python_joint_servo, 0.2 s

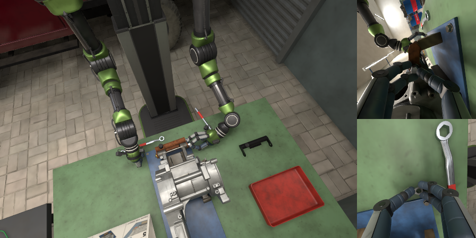R joints -3 -13 97 -11 -45 -161, 438 -214 796, 0 1 -100, -99 17 0, 5, tips 0 -11 144, 12 12 146, -12 12 146. L joints 8 5 63 60 -67 -136, 479 48 865, 0 -100 0, 45 0 -89, 2, tips 0 9 142, 12 -18 148, -12 -3 143. Torso joints 725. Base. Camera 717 -54 1682, -43 10 -90, 33 94 -5
right.servo_j([-0.059, -0.230, 1.697, -0.200, -0.792, -2.817])
right.gripper.move(0.005)
right.move_thumb(0.000, -0.011, 0.144)
right.move_index(0.012, 0.012, 0.146)
right.move_middle(-0.012, 0.012, 0.146)
left.servo_j([0.137, 0.079, 1.096, 1.047, -1.171, -2.367])
left.gripper.move(0.002)
left.move_thumb(0.000, 0.009, 0.142)
left.move_index(0.012, -0.018, 0.148)
left.move_middle(-0.012, -0.003, 0.143)
torso.move(0.725)
base.move(0.000, 0.000, 0.000)

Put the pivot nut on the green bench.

right.servo_j([-0.060, -0.230, 1.692, -0.203, -0.786, -2.813])
right.gripper.move(0.000)
right.move_thumb(0.000, -0.001, 0.140)
right.move_index(0.012, 0.004, 0.143)
right.move_middle(-0.012, 0.004, 0.143)
left.servo_j([0.133, 0.069, 1.110, 1.042, -1.169, -2.366])
left.gripper.move(0.000)
left.move_thumb(0.000, -0.004, 0.135)
left.move_index(0.012, 0.002, 0.140)
left.move_middle(-0.012, -0.007, 0.146)
